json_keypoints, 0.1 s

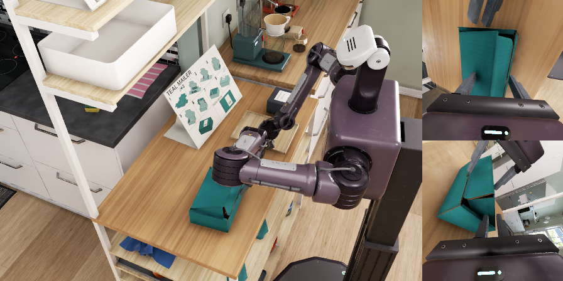R 464 -126 113, 55 81 -23, 40 -2 91, 17. L 437 -7 116, 38 -2 -93, -93 5 -38, 74. Base. Camera 176 1000 1374, 22 -68 -70, -96 -27 -5
{"right": {"points": [398.0, -222.5, 139.7, 456.1, -125.5, 95.4, 471.2, -126.1, 129.7]}, "left": {"points": [391.7, -5.2, 226.9, 393.1, -4.9, 98.0, 480.4, -9.9, 133.5]}, "base": [0.0, 0.0, 0.000]}

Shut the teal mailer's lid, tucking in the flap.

{"right": {"points": [376.6, -252.2, 154.0, 437.8, -158.4, 107.0, 453.7, -159.2, 140.9]}, "left": {"points": [391.7, -3.7, 218.8, 386.0, -3.4, 90.1, 474.6, -9.2, 120.4]}}
